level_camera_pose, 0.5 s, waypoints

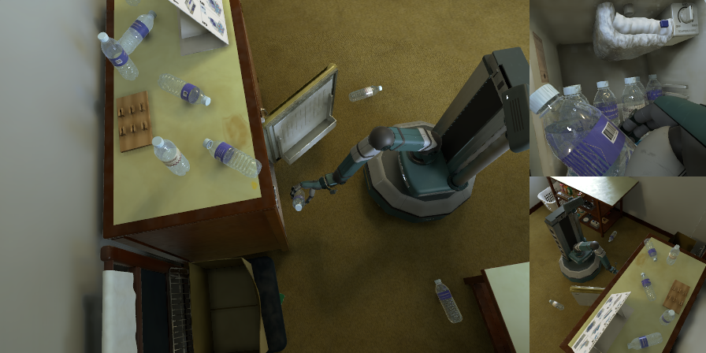R -22 1680 500, -54 54 -65, -84 -31 44, 55, tips 15 13 124, 21 82 125, 4 83 125. Base. Camera 2001, -11 93 35, 99 12 0
R495920375446554435416469544055t500500500i500500500m500500500 B500500500

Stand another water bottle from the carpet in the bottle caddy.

R474912382434502425425493566040t503533493i500478497m500489498
